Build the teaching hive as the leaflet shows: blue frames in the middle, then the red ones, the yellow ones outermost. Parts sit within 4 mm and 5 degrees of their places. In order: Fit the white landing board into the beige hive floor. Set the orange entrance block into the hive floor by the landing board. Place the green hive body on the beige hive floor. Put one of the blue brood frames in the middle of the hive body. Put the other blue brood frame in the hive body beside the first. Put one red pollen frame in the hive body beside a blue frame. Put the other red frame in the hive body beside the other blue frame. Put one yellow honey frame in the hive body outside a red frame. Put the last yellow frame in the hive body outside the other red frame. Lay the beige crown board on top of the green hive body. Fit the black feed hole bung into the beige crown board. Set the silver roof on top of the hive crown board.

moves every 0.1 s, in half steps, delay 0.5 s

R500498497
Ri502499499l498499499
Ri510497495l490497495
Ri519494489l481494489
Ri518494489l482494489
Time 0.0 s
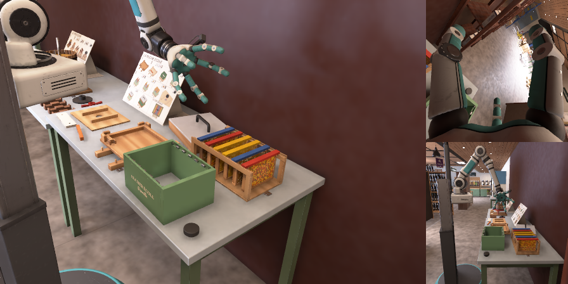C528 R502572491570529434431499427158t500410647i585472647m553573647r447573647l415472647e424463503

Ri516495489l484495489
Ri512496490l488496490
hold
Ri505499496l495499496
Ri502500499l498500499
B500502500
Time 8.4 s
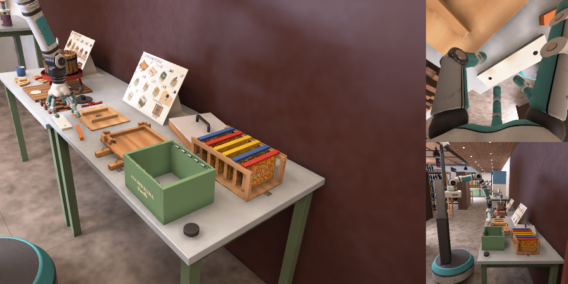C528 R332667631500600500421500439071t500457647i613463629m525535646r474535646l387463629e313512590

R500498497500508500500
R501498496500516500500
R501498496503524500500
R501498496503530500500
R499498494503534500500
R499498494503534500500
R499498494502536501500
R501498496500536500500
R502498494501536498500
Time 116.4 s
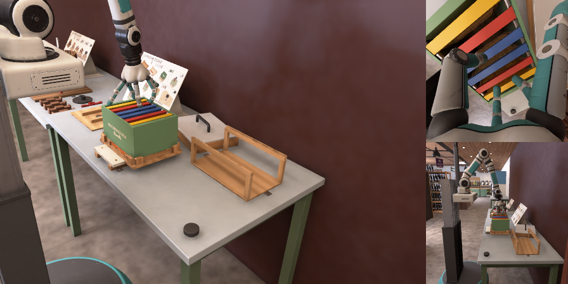C528 R437618565511598515571503430070t500457647i610465632m525535646r474536647l388464630e409462524

R434508575510494507500t500488500m508510500r493510500
R435516574507496510500t500488500m507510500r493510500
R438524573505496509500t500489500m507510500r493509500
R439534571505498509500t500489500i502499498m507509500r493509500
R440542567505500509500t500492500m505507500
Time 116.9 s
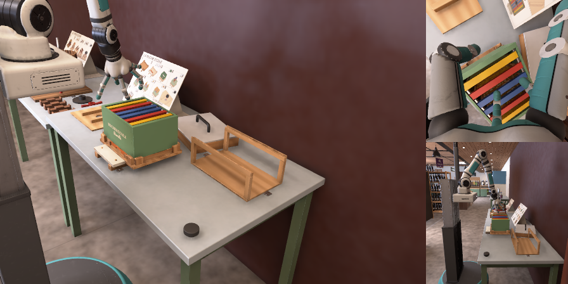C528 R419615586516590541578514439105t500440647i613463629m535548647r464550647l388464630e398462530

R444550564500500509500t500495500
R446556563495502511500i501500499
R451562559486504511500r501499500
R454566556481506509500
R454570556474508508500
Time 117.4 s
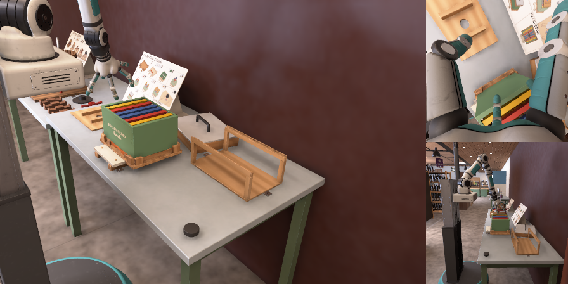C528 R401621608508588547579523443141t500422647i611464631m546563647r453564647l388464630e391470543

R453570553471508506500
R457568551470508504500
R460564548470508504500
R465558543471508502500
R466552539473506501500
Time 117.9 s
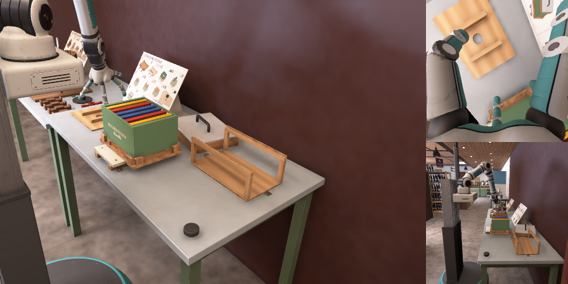C528 R387638625502592539574525438150t500417647i613464629m549567647r451567647l388464630e384487558

R474542532482504501500
R481532522491502500500
R488518512
hold
hold
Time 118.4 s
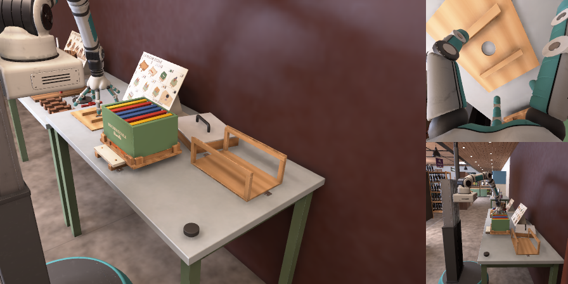C528 R375657639500600509568507427150t500417647i613464629m549567647r452567647l388464630e378514570

hold
hold
R501508498
R501520498500498500500
R501526498
